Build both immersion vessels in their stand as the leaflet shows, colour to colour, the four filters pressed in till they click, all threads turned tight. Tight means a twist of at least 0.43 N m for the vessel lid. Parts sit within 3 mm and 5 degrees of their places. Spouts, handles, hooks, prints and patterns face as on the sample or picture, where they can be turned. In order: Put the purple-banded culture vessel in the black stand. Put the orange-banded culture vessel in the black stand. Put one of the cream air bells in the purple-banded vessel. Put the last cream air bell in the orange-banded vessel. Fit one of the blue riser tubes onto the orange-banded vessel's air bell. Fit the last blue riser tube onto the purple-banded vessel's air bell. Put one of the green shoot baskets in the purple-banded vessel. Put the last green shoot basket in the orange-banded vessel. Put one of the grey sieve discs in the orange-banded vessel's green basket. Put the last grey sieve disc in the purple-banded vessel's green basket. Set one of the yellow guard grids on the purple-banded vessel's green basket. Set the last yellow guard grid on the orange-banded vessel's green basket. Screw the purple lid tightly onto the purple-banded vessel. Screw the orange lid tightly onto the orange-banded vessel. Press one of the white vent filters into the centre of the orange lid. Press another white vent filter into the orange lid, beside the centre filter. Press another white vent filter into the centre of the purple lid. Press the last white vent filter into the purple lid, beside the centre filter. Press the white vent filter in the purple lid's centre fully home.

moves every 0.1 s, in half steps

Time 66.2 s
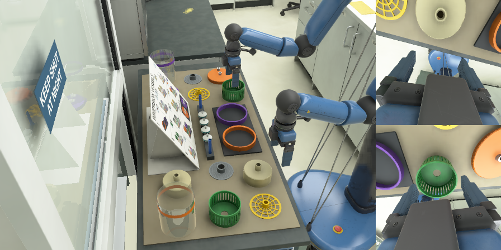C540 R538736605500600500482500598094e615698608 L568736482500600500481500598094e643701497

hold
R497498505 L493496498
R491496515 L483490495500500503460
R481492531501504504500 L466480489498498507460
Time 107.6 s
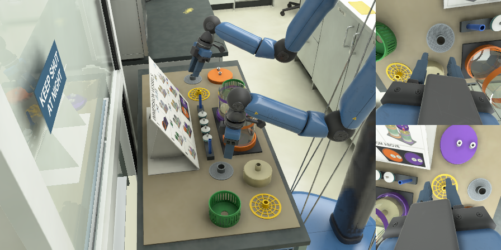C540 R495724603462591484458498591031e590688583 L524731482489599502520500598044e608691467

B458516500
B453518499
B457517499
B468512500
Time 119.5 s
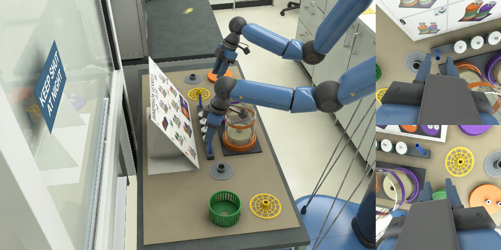C540 R520724596462591484458498591031e614688576 L508730505478597508533500594031e597669475

L501512502
L501528502
L500544500
L500554500
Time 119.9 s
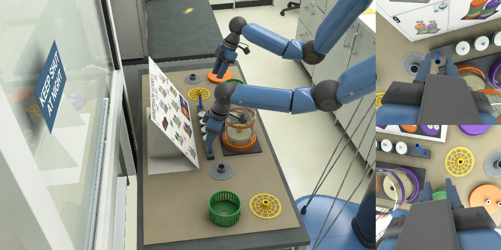C540 R520723596462591484458498591031e614688576 L508738505478597508533500594031e596668476

L500550500
L500538500
L500526500
L502518499
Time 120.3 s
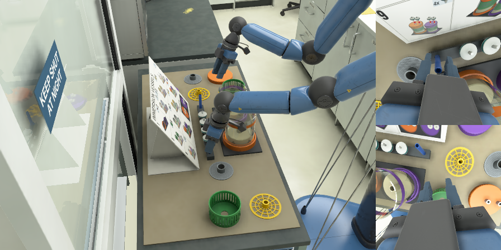C540 R520724596462591484458498591031e614688576 L508746505478597508533500594031e594666476

L502510499
L500506500
hold
hold
L500498500500500500469
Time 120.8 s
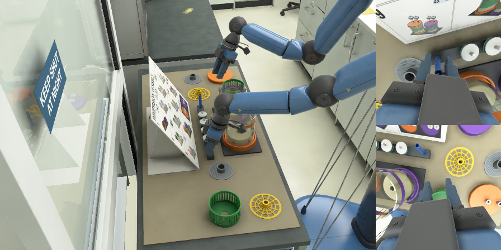C540 R520724596462591484458498591031e614688576 L507747505478597508533500594031e593665477

hold
hold
hold
hold
hold
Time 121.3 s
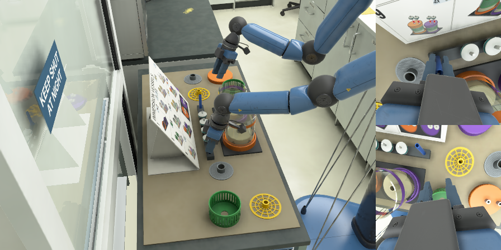C540 R520724596462591484458498591031e614688576 L507747505478597508533500594015e593665477

hold
L502486499
L502470499
L503454500
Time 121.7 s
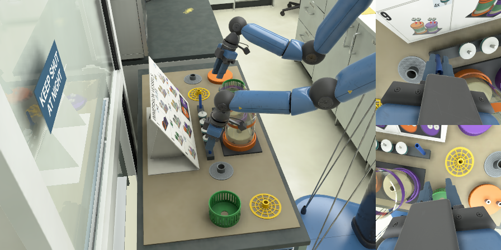C540 R520724596462591484458498591031e614688576 L508743505478597508533500594015e594666476

L504438502
L508418507500504500500
L516404510500506500500
L527400517500506500500
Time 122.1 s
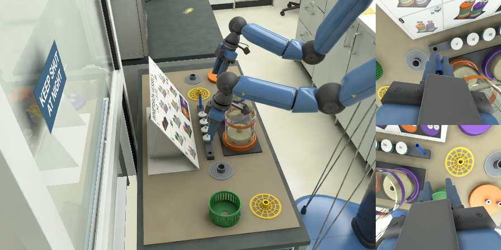C540 R520724596462591484458498591031e614688576 L510724506477597509536500593015e599671475

L538402526499508498500
L553412537499510498500
L563426544502510499500
L577448551502510499500
